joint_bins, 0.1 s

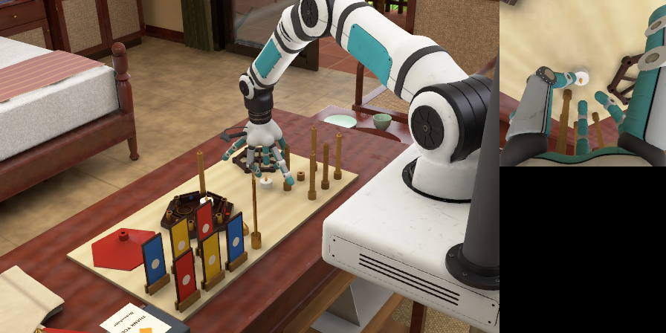R joints 24 69 66 -8 44 73, 644 -297 71, 0 -10 -99, -3 -99 10, 44, tips 0 -30 146, 112 -36 129, 17 24 146, -18 24 146, -113 -37 129. Torso joints 759. Base. Camera -240 844 875, 56 -68 -49, -78 -62 -4

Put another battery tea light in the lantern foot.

128 128 128 128 128 128 70 128 128 128 128 128 128 128 128 128 128 128 128 128 128 128 128 128 128 128
